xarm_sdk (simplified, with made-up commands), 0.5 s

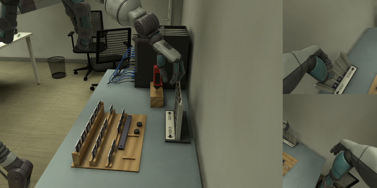R 605 -339 1339, 0 0 -100, 100 0 0, 119, tips 21 -14 152, 30 130 154, 6 130 155. L 855 184 1027, 5 -1 -100, -90 43 -5, 14, tips 21 -41 154, 30 -75 154, 6 -76 155. Base. Camera 808 -720 1433, -7 88 -47, 100 8 0
right.set_servo_cartesian([605.3, -339.1, 1339.0, -179.9, 0.1, 90.0])
right.set_gripper_position(850)
right.move_thumb(21.3, -13.6, 151.9)
right.move_index(29.9, 129.6, 153.6)
right.move_middle(5.8, 130.3, 154.5)
left.set_servo_cartesian([854.8, 184.2, 1026.8, -177.2, 0.5, -115.6])
left.set_gripper_position(100)
left.move_thumb(21.3, -40.7, 153.5)
left.move_index(30.4, -74.7, 154.4)
left.move_middle(6.1, -75.5, 154.6)
base.move(0.0, 0.0, 0.0)

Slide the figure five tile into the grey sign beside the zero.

right.set_servo_cartesian([605.2, -338.7, 1339.6, -180.0, 0.2, 90.0])
right.move_thumb(21.2, -13.5, 151.9)
left.set_servo_cartesian([816.4, 173.2, 1024.6, -177.5, 0.5, -136.8])
left.set_gripper_position(103)
left.move_thumb(21.3, -40.4, 153.5)
left.move_index(30.3, -74.8, 154.4)
left.move_middle(6.1, -75.7, 154.6)
base.move(0.1, 0.0, 0.0)
